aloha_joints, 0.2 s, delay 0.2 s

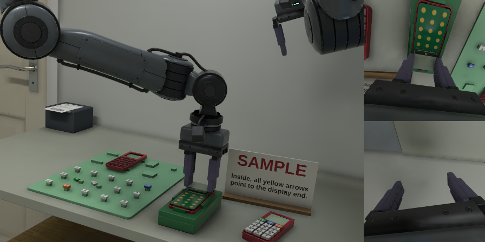R joints 30 8 -24 93 -13 -108 22, 595 -187 364, 30 -30 -91, -11 93 -34, 94. L joints 6 -1 -47 75 -22 -79 68, 314 -48 60, 0 0 -100, 0 100 0, 43. Torso joints 785. Base. Camera -502 -337 406, 90 38 -24, 40 -91 8
[0.102, -0.013, -0.821, 1.316, -0.377, -1.383, 1.190, 0.46, 0.530, 0.142, -0.412, 1.617, -0.228, -1.878, 0.382, 1.00, 0.785, 0.000, 0.000, 0.000]

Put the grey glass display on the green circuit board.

[0.107, -0.018, -0.815, 1.293, -0.380, -1.368, 1.181, 0.62, 0.530, 0.142, -0.412, 1.617, -0.228, -1.878, 0.382, 1.00, 0.785, 0.000, 0.000, 0.000]
